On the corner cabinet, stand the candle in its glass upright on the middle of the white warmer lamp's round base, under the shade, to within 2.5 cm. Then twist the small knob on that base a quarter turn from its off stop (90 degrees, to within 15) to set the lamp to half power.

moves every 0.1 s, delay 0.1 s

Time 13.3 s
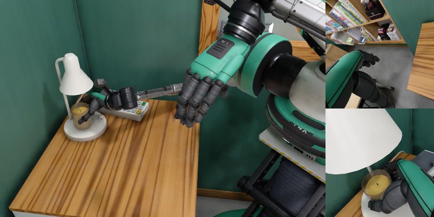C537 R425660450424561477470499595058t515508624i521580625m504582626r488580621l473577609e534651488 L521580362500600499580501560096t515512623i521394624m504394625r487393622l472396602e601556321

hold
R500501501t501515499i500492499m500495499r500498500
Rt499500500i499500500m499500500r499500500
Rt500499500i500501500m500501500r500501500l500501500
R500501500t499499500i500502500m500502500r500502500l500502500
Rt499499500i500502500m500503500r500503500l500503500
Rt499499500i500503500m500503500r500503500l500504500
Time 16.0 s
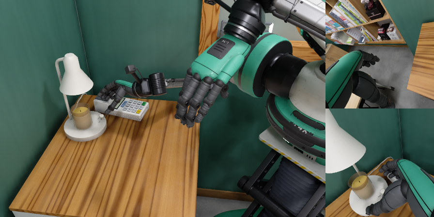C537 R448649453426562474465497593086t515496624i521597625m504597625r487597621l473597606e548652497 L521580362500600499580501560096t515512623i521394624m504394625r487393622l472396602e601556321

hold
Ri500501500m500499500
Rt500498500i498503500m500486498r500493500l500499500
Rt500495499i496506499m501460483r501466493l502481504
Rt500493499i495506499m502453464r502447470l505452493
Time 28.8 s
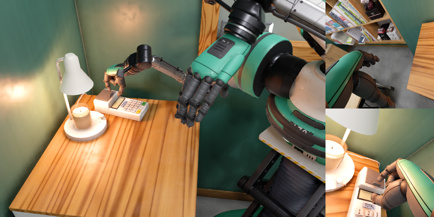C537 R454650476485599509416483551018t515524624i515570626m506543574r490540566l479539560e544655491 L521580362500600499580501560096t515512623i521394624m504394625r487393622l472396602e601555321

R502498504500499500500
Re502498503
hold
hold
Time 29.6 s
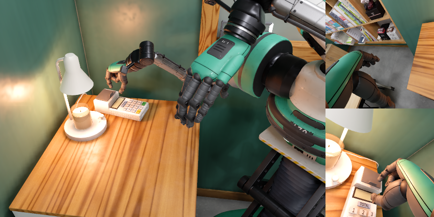C537 R455650477485599508415483550018t515524624i515570626m506543574r490540566l479539560e545655492 L521581362500600499580501560096t515512623i521394624m504394625r487393622l472396602e601555321

hold
hold
hold
hold
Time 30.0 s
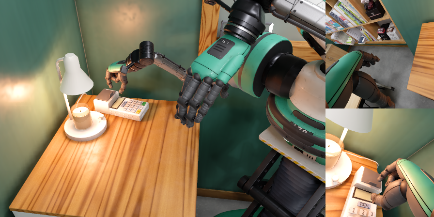C537 R455650477485599508415483550018t515524624i515570626m506543574r490540566l479539560e545655492 L521581362500600499580501560096t515512623i521394624m504394625r487393622l472396602e601555321

done
